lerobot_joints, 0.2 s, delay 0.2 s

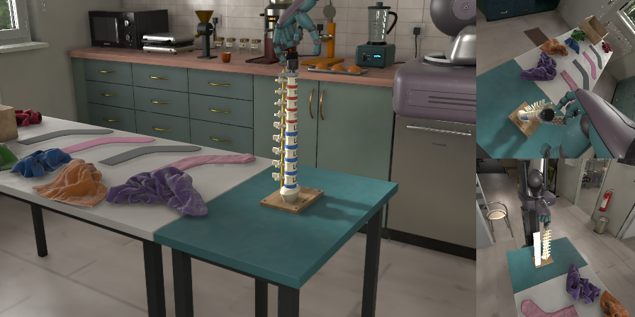R joints -13 15 -37 119 36 34 -56, 428 -97 388, -26 -3 -96, 96 12 -27, 46, tips 15 5 121, 15 88 122, 6 43 74, -10 40 66, -22 39 59. Torso joints 792. Base. Camera -64 1127 561, 45 -83 -32, -88 -47 -1
{"j1.pos": -12.5, "j2.pos": 15.0, "j3.pos": -37.0, "j4.pos": 119.3, "j5.pos": 35.7, "j6.pos": 34.2, "j7.pos": -56.3, "grip.pos": 47, "thumb_x.pos": 14.7, "thumb_y.pos": 5.2, "thumb_z.pos": 121.3, "index_x.pos": 15.0, "index_y.pos": 88.3, "index_z.pos": 122.1, "middle_x.pos": 6.5, "middle_y.pos": 43.2, "middle_z.pos": 74.3, "ring_x.pos": -10.3, "ring_y.pos": 40.2, "ring_z.pos": 65.7, "little_x.pos": -21.8, "little_y.pos": 39.4, "little_z.pos": 59.4, "t1.pos": 791.9, "forward.pos": 0.0, "left.pos": 0.0, "turn_left.pos": 0.0}

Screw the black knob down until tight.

{"j1.pos": -11.4, "j2.pos": 16.0, "j3.pos": -37.6, "j4.pos": 117.1, "j5.pos": 29.8, "j6.pos": 41.8, "j7.pos": -59.2, "grip.pos": 48, "thumb_x.pos": 14.3, "thumb_y.pos": 5.3, "thumb_z.pos": 121.3, "index_x.pos": 14.9, "index_y.pos": 88.4, "index_z.pos": 122.1, "middle_x.pos": 6.5, "middle_y.pos": 43.9, "middle_z.pos": 73.5, "ring_x.pos": -10.4, "ring_y.pos": 40.2, "ring_z.pos": 65.6, "little_x.pos": -21.6, "little_y.pos": 39.5, "little_z.pos": 59.5, "t1.pos": 792.0, "forward.pos": -0.1, "left.pos": 0.0, "turn_left.pos": 0.0}
